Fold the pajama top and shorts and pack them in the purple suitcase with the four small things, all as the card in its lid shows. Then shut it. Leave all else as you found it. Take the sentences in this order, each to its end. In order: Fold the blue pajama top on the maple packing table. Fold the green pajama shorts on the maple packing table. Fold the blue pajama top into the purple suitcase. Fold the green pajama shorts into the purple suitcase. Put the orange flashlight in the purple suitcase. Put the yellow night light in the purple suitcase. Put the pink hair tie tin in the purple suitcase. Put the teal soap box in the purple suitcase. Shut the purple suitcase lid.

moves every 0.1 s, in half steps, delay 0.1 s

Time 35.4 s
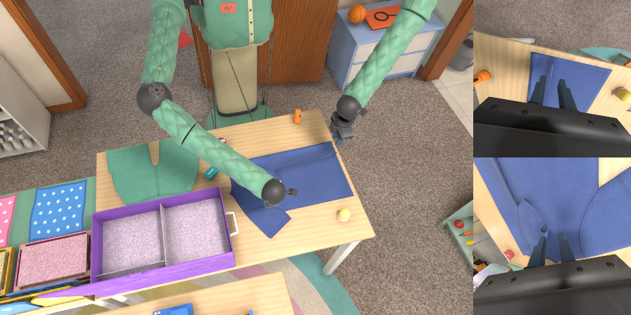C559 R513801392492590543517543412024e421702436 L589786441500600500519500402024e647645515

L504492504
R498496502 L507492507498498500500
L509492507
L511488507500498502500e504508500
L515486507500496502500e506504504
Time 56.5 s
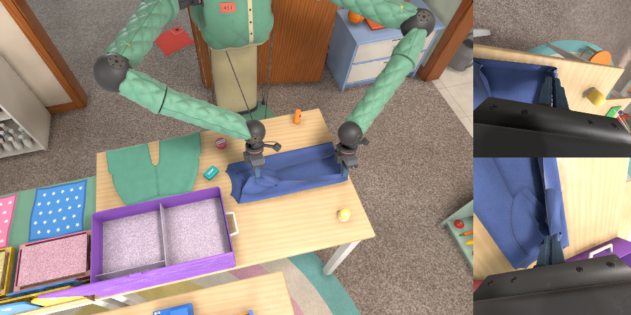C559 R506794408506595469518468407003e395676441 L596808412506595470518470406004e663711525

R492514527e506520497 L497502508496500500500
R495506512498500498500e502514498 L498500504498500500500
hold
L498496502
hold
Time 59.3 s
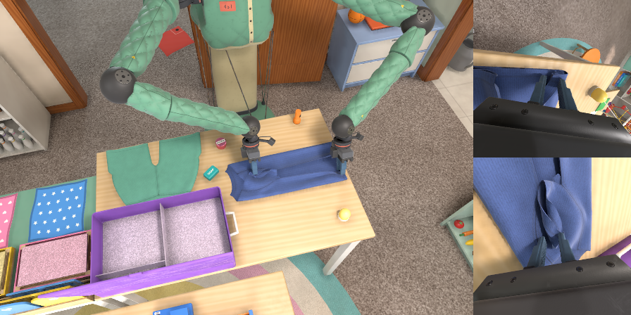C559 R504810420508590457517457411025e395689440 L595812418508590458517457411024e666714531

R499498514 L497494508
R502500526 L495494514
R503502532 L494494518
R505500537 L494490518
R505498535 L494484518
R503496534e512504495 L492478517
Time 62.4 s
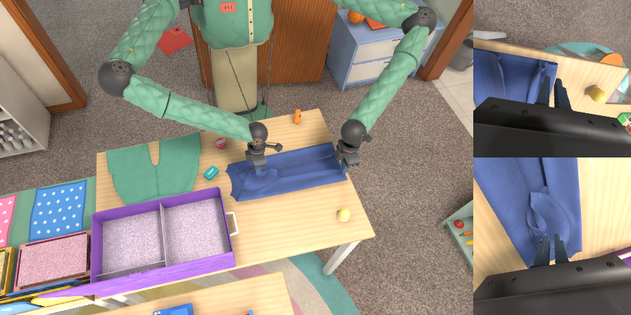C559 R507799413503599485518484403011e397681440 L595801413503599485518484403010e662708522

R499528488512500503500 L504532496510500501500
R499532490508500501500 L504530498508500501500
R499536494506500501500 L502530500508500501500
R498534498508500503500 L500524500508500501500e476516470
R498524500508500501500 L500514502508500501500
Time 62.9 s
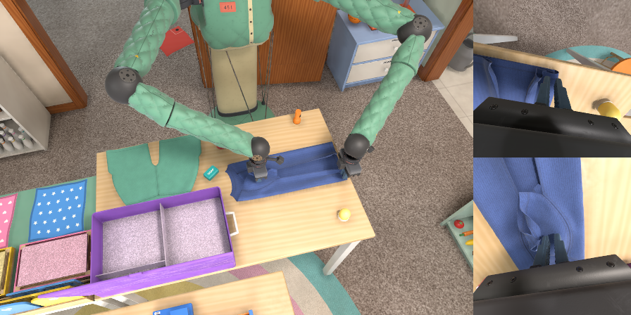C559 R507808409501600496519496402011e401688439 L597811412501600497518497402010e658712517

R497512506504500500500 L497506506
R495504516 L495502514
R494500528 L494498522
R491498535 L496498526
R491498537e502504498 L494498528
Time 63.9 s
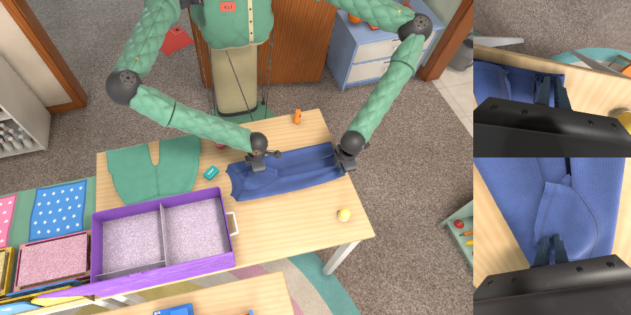C559 R505813422500600500519500402011e399690439 L595814421500600500518500402010e660712520

R495498540 L496496524
R495498538 L494496524
R493498534 L492498521
R490496527 L492496519
R488490521e500496500 L490490517
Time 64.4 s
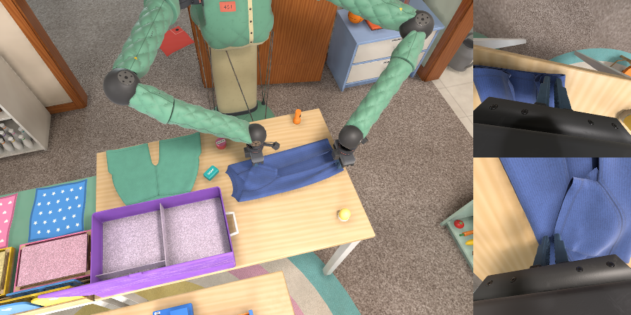C559 R504813432500600500519500402011e398690439 L594814427501600500518500402010e662712524

R486482519 L487480515
R485468517 L485468515
R481458514 L483456515
R479448512 L481446512e499482492
R481448510 L481446512e499482492
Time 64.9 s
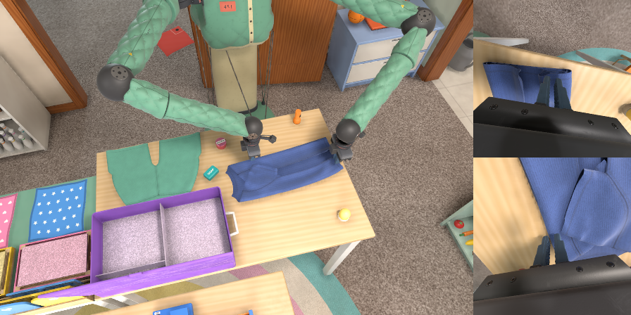C559 R501807436500600500519500402011e393685441 L591808431500600500518500402010e664710526

R487468507 L489466507e497492492
R496488504
hold
L498498502
hold
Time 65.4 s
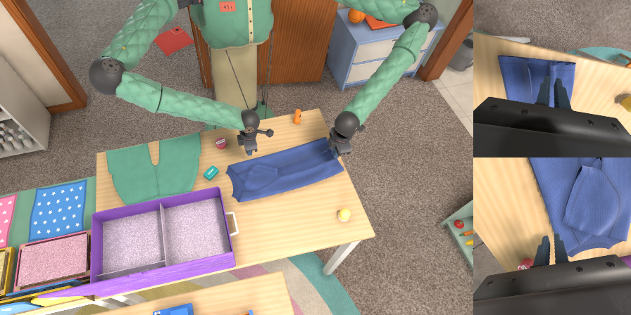C559 R499800438500600500519500402011e390681442 L589801432500600500518500402010e664707526

R496496502
R495496488500506500503 L488494503500492500503
R495498459500518500500 L469490505500480500503
R493498441500526500505e504514498 L453486506500472500504
R491498435500530500500e506510497 L447484506500470500500e481508468
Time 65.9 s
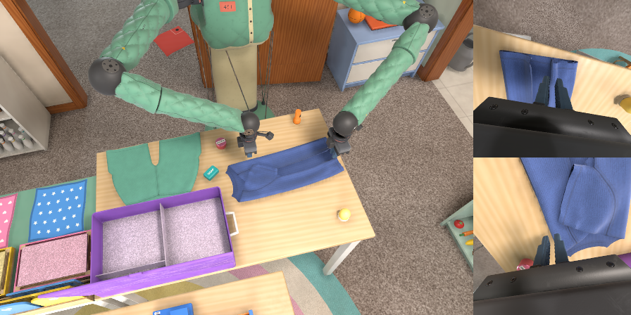C559 R498800434500600500513500401013e389681442 L586800433500600500525500403013e664707525

R493498439498530500503e508512497 L445484507500472500500e479502466
R493496439498530500500e512514495 L443484507500470500500
R493498445500530500503e512520495 L441488509500470500504
R492496447500528498500e508514497 L439484507500470500500
R492498449498530498500 L435486506500470500500
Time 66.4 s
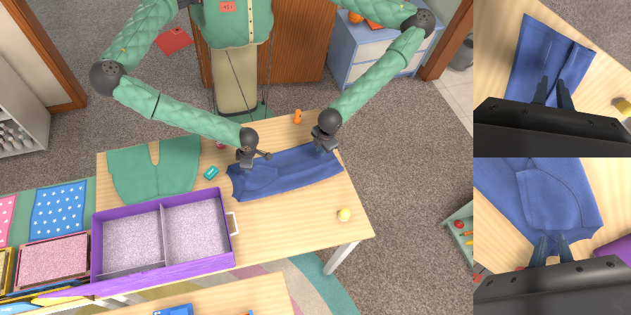C559 R496800415500600501481500402022e389683442 L570797434500600500554500416018e658708517

R492496449498530500500 L431486506500470500500
R494496455500528500505 L431488506500470500504
R494498457500530500500 L427490504500470500500
R493498461498530500503 L427492504500470500500
R495498465498528500500 L427492504500470500500e456510450
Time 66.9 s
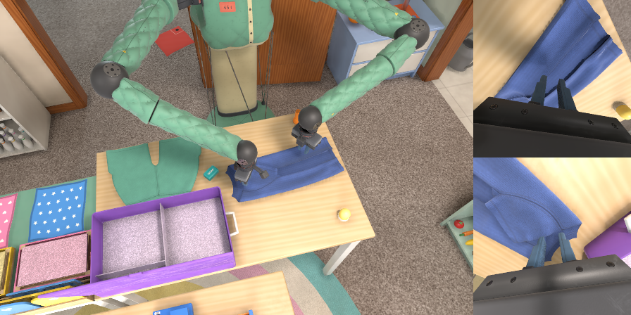C559 R495800403500600500457500410027e390684442 L553794435500600500574500433022e652710509

R495498467500530500503 L423494503500470500504
R494498473500530500500 L426496502500472500500
R496498478498530500503 L426498500500470500500
R498498482498528500500 L424500499498470500500
R497498488500528500500e521512494 L426504500498470500504
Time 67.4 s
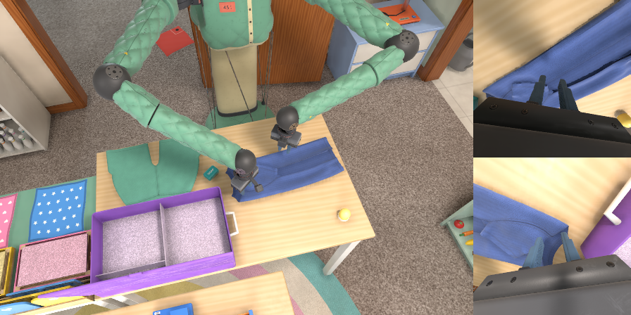C559 R494800394500600500433500426036e391685441 L533794436500600501590500457026e640713497

R499498494500528500500e516510495 L428506498500470500500
R498496496500526500500 L428506496500470500500
R498500498500520500500 L428510496500472500500e441524459
R498502500498518500503 L430512496500470500503e443526463
R498504502498516500500 L436512495498470500500e446528469
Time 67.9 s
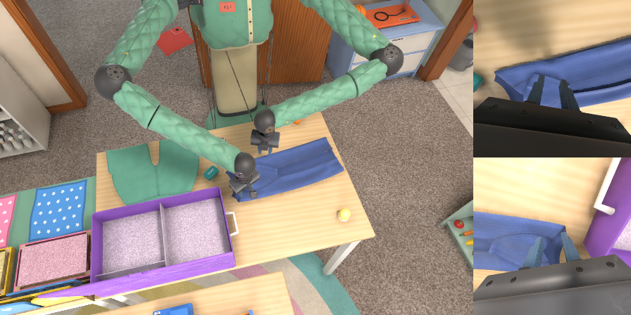C559 R493801391500600500417500444036e392685441 L513796435501600501599499484030e626719486

R500504502500514500500 L436514495498470502500e442530471
R500508502500514500500 L438516493500470502500e442532473
R498508502500516500500 L442518493500470500504e444530475
R496510504500516500500 L447518491500472500500
R496510504500514500500 L449518492498474500500
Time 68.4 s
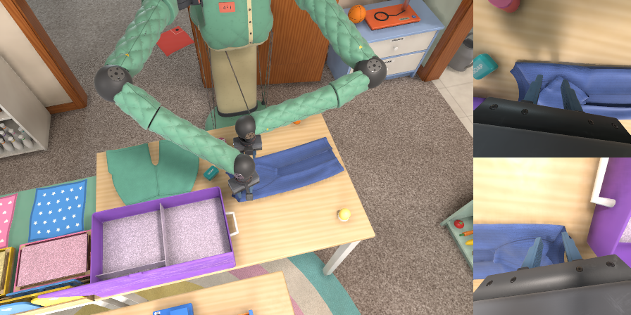C559 R493803391500600500410500457039e392686441 L496801432501600501599499513037e611726478

R498512504500514500500 L453518492498482500500
R498510502500516500500 L456518494500490500500
R498512504500516502500 L458518492
R498508504500510502500 L470512493
R500502504500504500500 L488504499498500502500
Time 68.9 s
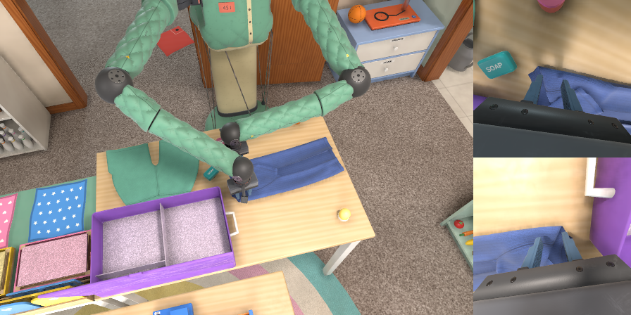C559 R491807391500600500404500471039e393688441 L482807429501600501596499528037e598732474

L500498502
hold
hold
hold
hold
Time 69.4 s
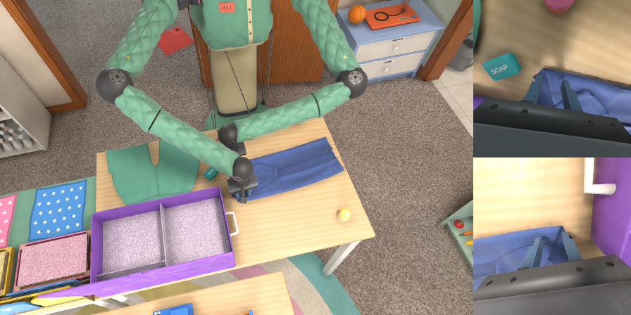C559 R491808391500600500404500472039e392689441 L481808429500600500596500528037e597733474

R504498500 L504500500
R506498501
L504498502
hold
hold
R499510506e516516495 L502510502e490504497
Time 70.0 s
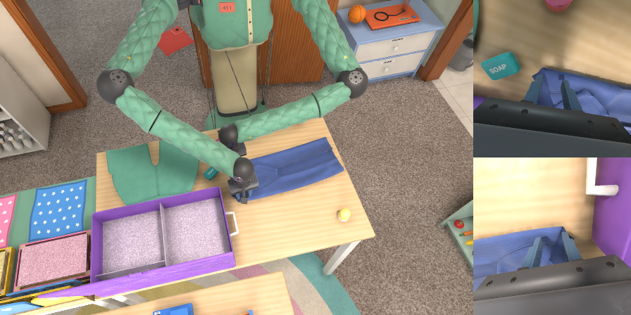C559 R492808391500600500404500472039e393689441 L481808429500600500596500528037e597733474

R499526510 L502524500
R501528508 L502526500
R502524504 L502522502
R500518502 L502518502
R500514502 L502514502
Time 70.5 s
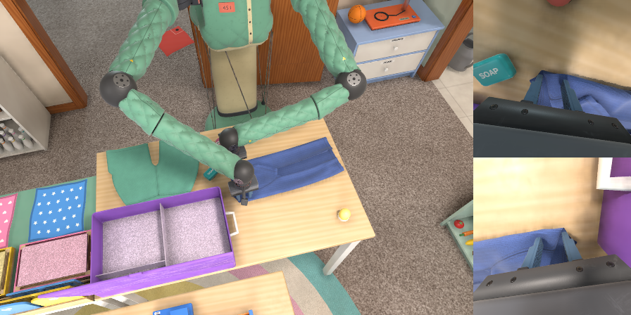C559 R492815392500600500404500472039e395692440 L481815429500600500596500528037e597735474

R500508502 L502508502
R500506502500500500494 L502506502500500500496
R502506502 L504506502
R506506504500500502490 L506506503500500500490
R506504504 L508506505
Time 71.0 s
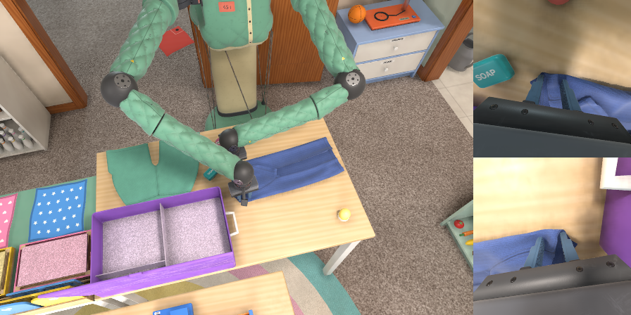C559 R492816392501600500404501472029e395693440 L482816429501600500596499528027e596736474

R506504504500500502494 L506506504500500502496
R506504504 L508506505
R505504506500500500496 L508506505500500502495
R507504507 L508506505
R507504507500500502495 L508506505500500500494
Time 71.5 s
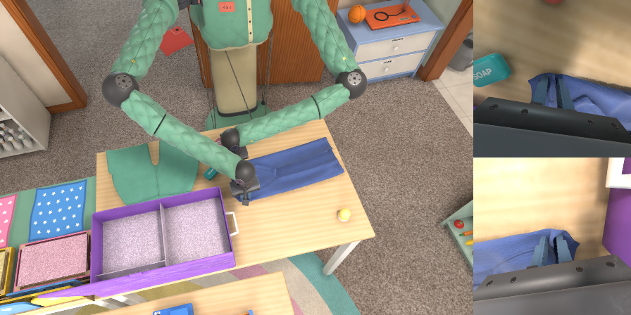C559 R493816392501600500404501472018e396693440 L483816429500600501596499527018e597736475

R507504507 L510506505
R507504507500500500496 L508506505500500500497
R507504507 L508506505
R508504505500500500495 L508506505498500502495
L506506504498500502495
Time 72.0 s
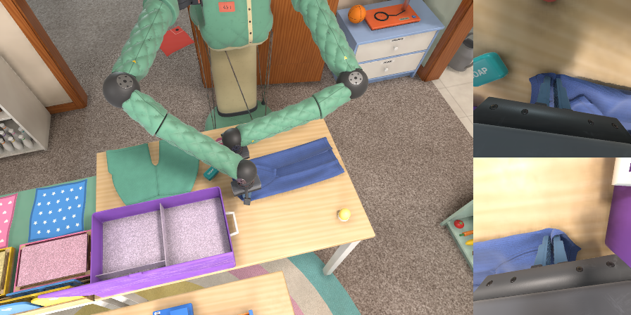C559 R495816393501600500404500473003e397693440 L484816429501600501596499527003e599736475

R504504504 L504506504500500500500
hold
hold
L504506504500500500490
hold
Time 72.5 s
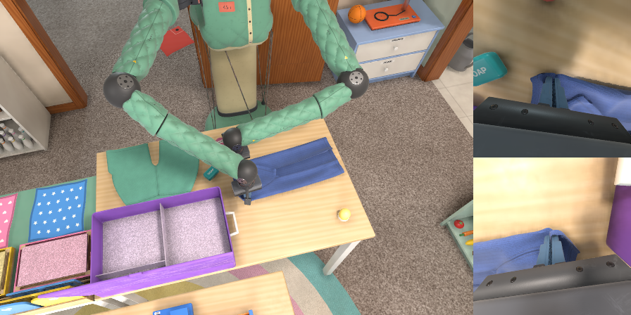C559 R495816393500600500404500473003e397693439 L485816430500600500596500528003e599736476

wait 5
R506480504500500502500 L506480504500500502500
R507454507500500504500 L508456505e512482499
R513440507500500504500 L511442507500500504500e518474500
R517438508498500504500 L517438510498500504500e522474502
R523444510498500504500 L523444512498500504500
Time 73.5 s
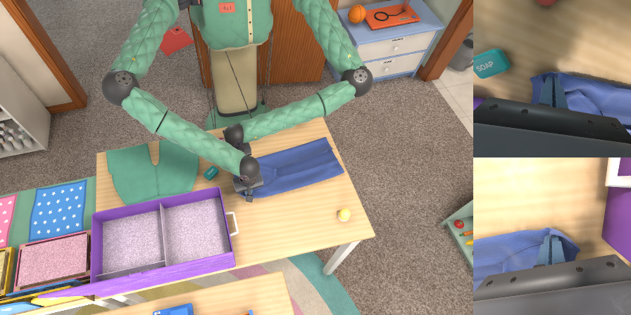C559 R497808393498600500404498473003e397688439 L486808430499600500596501528003e603732476

R529446511500500504500e533478495 L527446512500500504500
R533450511500500504500 L531450513
R539450511500500504500 L539452511500500504500
R545452514500500504500 L543454516
R549456516498500504500 L549456516500500504500
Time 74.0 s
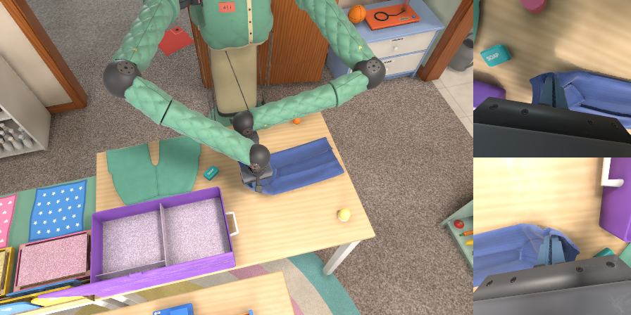C559 R505794396495600498404495473003e403679439 L494794433495600499596505528003e613725479

R553460519498500504500 L551460518500500504500e548480526
R555462519500500504500 L555462519500500504500
R559466519500500504500 L557466519
R561470519498500504500 L561470519500500502500
R563474519498500504500 L562474521498500504500
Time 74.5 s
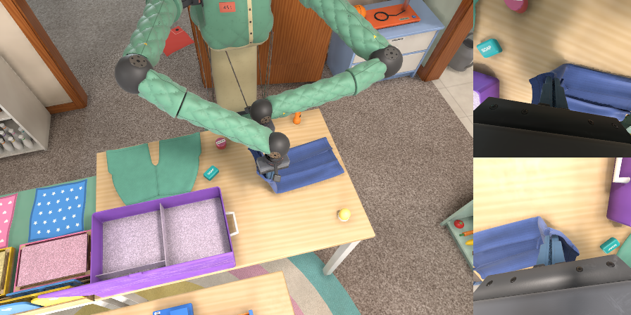C559 R519784400492600498404491473003e415674438 L508784437492600498596508528003e628719488

R559480519e566502498 L558480521
R535488513500500502500e548506498 L535488513500500502500
R510492505
hold
hold
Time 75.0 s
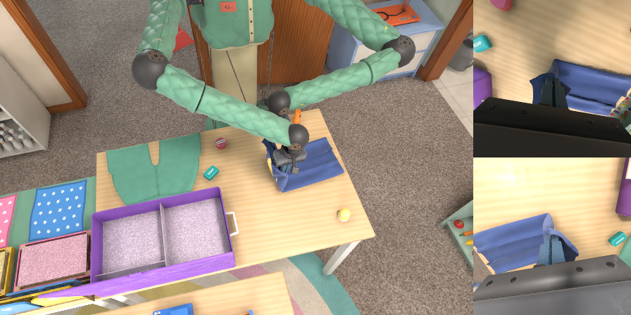C559 R532780403489599497404488473003e426671437 L521780440489599497595511528003e639717496

hold
hold
hold
L500496504
hold
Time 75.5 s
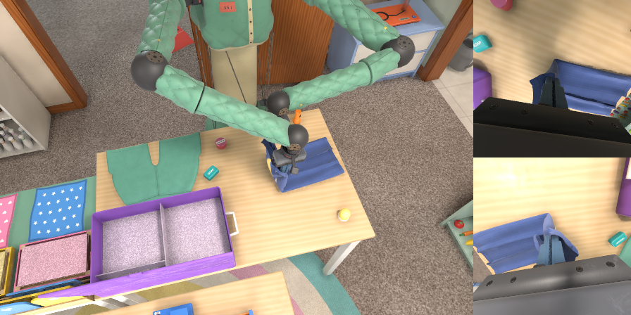C559 R531780403489599497404489473003e426672437 L520780440489599497595511528003e639717497

hold
hold
hold
hold
hold
hold
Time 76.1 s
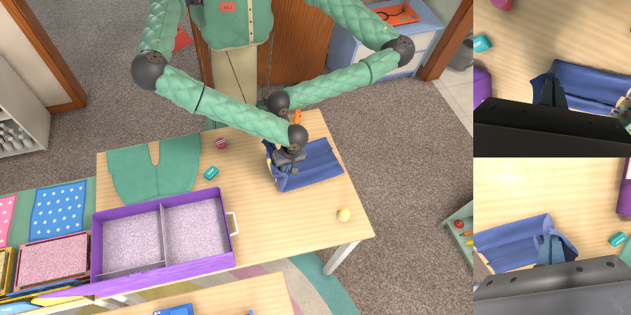C559 R531780403489599497404489473003e426672437 L520780440489599497595511528003e639717497

hold
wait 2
R527494510500500502500 L525494510500500502500
R555490519498500504500 L555490519e543494542
R570492524 L570490524498500504500e551494555
R570494522498500502500 L568494524498500504500e549498556
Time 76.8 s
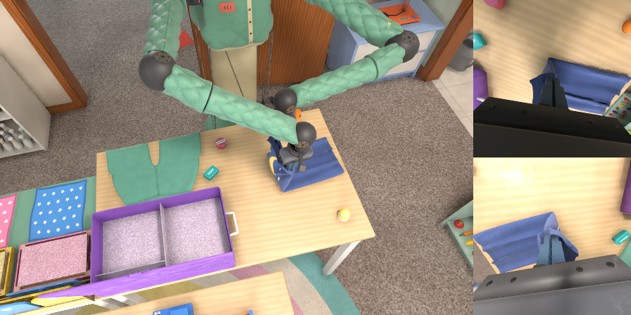C559 R539779405488599496405487473003e433672437 L528779443488599497595512528003e645716502

R564500522500500504500 L564502522500500504500e545500556
R561504519 L561506519e542500554
R559512519498500502500 L559510519500502502500e539502556
R557516519498500504500 L557514519500502504500e539502558
R556518521498500504500 L556520521500500504500
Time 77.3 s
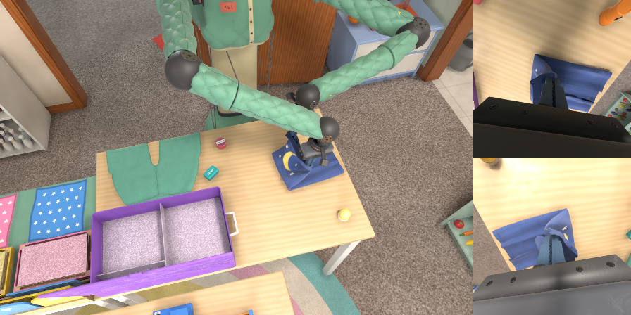C559 R557782410484599496405484473003e450674439 L546781448485599496595516527003e658715518

R554522521 L555524519
R551526518498500502500 L551526516498500502500
R545530514498500504500 L545530516498500504500
R539534513498500504500 L541534516498500504500
R535534513 L535534513
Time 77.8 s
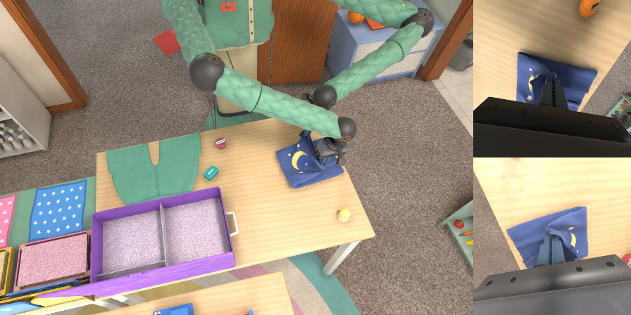C559 R572790415481598495406480473003e467681442 L561789452481598495594519527003e666716533

R519520508 L519520508500500502500
hold
L496496502
hold
R498496504500500502500
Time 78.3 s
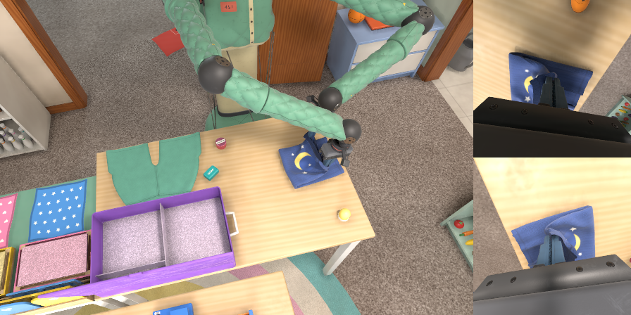C559 R576794416481598494406480473003e473686444 L565793453480598495594520527003e669717538

hold
R500498502
hold
hold
hold
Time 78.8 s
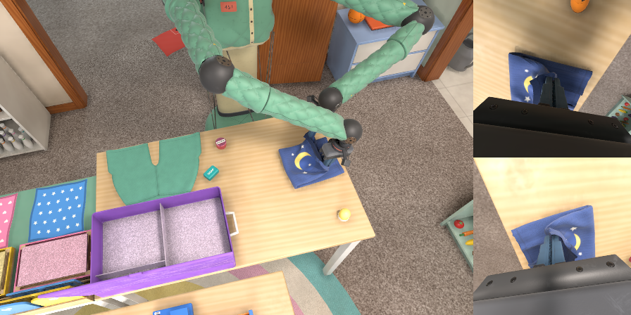C559 R576794416480598494406479473003e474686444 L565793453480598495594521527003e669717538

R514514503498500502500 L511516507500500504500
R530534507497500506500 L527536512497500506500
R535546513497500510500 L535546515497500508500e513508535
R531546511497500508500 L531544511497500508500
R523542510497498506500e554570527 L523542508497500508500
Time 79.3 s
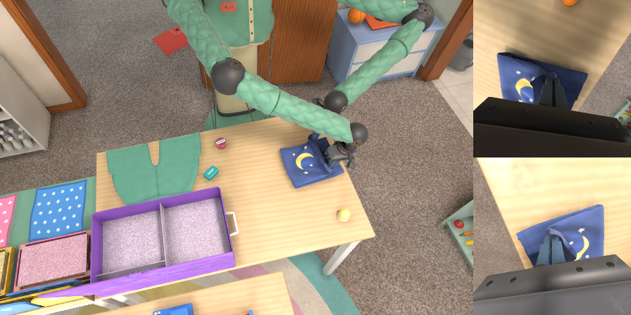C559 R582802417475597493407474474003e482692447 L571801455476597494593525526003e671718544

R515536507496500506500e540572525 L513538507497500508500
R508528505e532562521 L508528505
R502518502498500502510 L506516504500500500510
R502508502500498500508 L504508504500500500507
R504500504500500500518 L504500504500500500512
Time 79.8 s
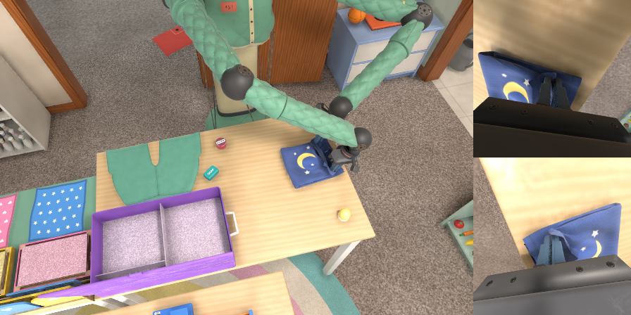C559 R586811418471595492408470474003e489703451 L575810456472596493592529526013e672721549

R504498504 L504498504
R506496504 L506496504
R506496503 L506496504
R506496504 L506496504
hold
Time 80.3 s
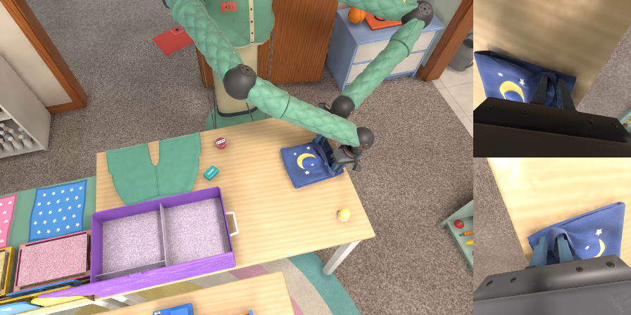C559 R588811419471595492408470474021e491704452 L577810457472596493592529526020e673721551

hold
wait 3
R496496502
hold
R496496502
hold
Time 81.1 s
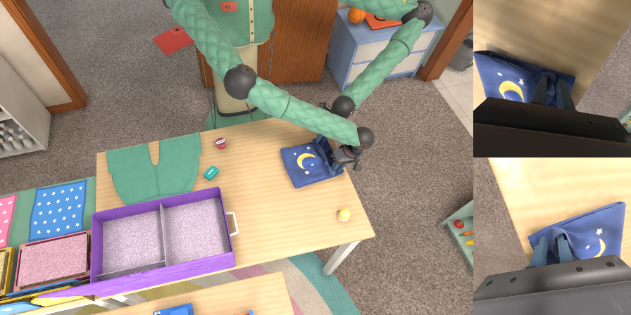C559 R588811419471595492408470474021e492704452 L577810457472596493592529526020e673721551

hold
R506496504 L508496505
R515492507 L517492508
R523490510500498498500 L523490508500500498500
R523488510501498494500 L523488508501500494500
R521482508503500492500 L523482508501500492500
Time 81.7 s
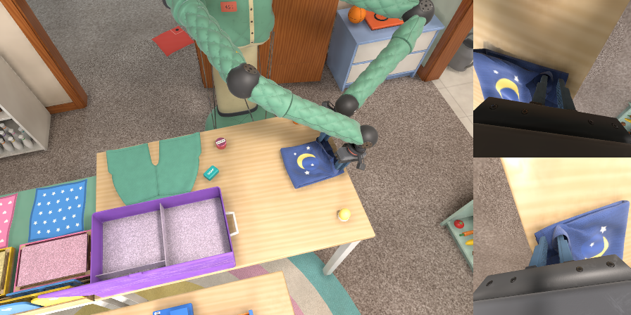C559 R592810420472596492408471473021e494704454 L581809458473596493592528526020e674719554

R521474508503500490500 L521474508503500490500
R519464508503500488500 L519464508503500488500
R515452507503500484500 L515454507505500484500
R508438505506500482500 L508440505506500482500
R500428502506500480500 L498428502506500480500e496476472
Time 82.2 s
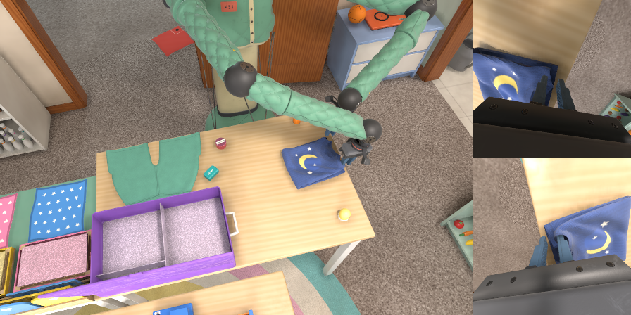C559 R598801422483598495405482473021e492701452 L587800460484599496595517527020e675715556

R488422499506500482500 L488422499506500482500e493474463
R480424496505500486500 L480426496505500486500e491478461
R486452499503500492500 L484452497503500492500e492488471
R496480502 L494482501e495502488
R500498504
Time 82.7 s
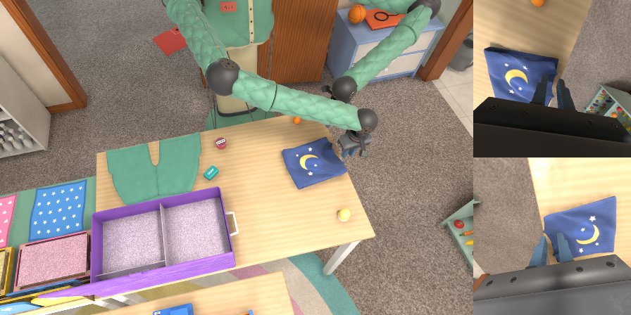C559 R596785421495600498404495472021e479691446 L585784459495600499596505527020e674709549

hold
hold
hold
L494494501
R494496499 L494496501
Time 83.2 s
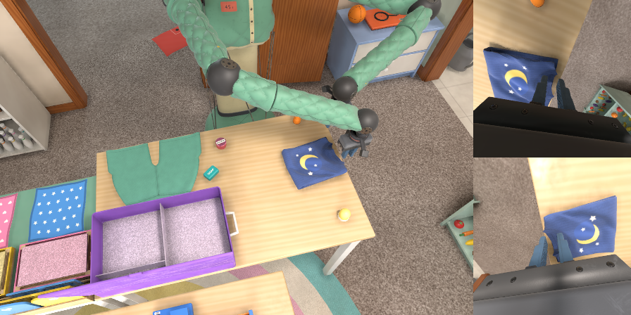C559 R596785421495600498404495472021e479691446 L585784459495600499596505527020e674709549

hold
hold
L498496500
hold
L496496502 B500498500
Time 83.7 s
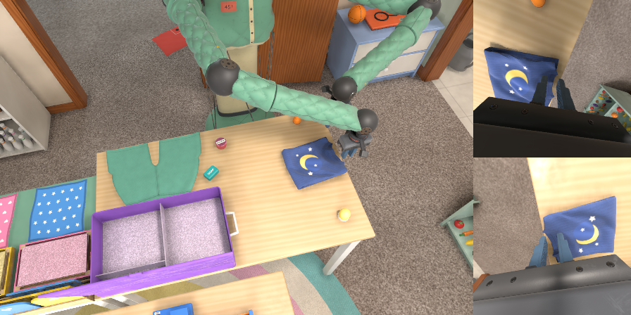C559 R595785421495600498404495472021e479691446 L585784459495600499596505527020e674709548

B500492500
B500484501
B500474501
B500464501
B501456503
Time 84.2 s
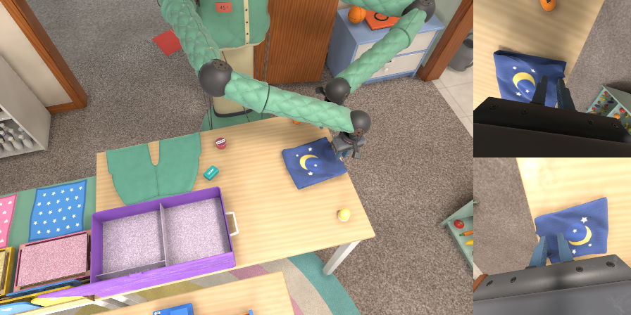C559 R585785419495600498404495472021e467690444 L574784457495600499596505527020e663709546

B501448503
B501443503
B500438501
B499434501
B499432501
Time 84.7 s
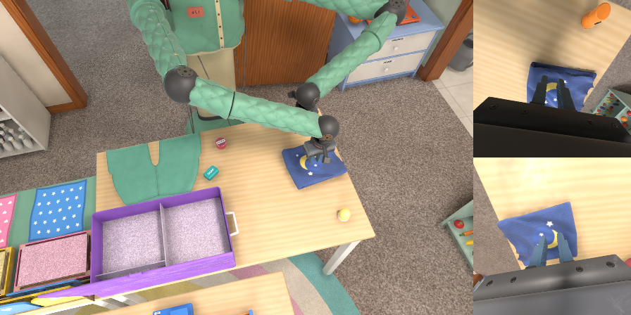C559 R559785415495600498404495471021e445691439 L547784453495600499596505528020e640709543

B500432501
B499433501
B499433502
B500437502
B500442501
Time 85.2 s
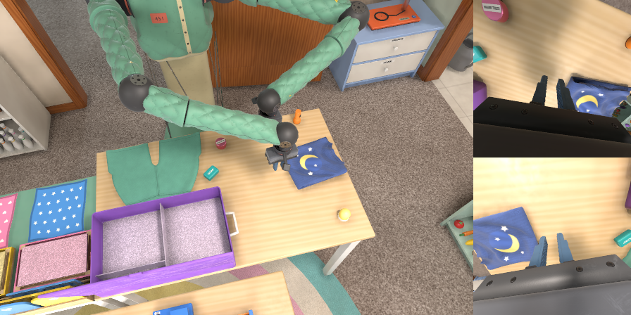C559 R524785409495600498405495470021e410691433 L512784447495600499596505529020e604709538

B500447501
B500454501
B500463501
B500472501
B500480501
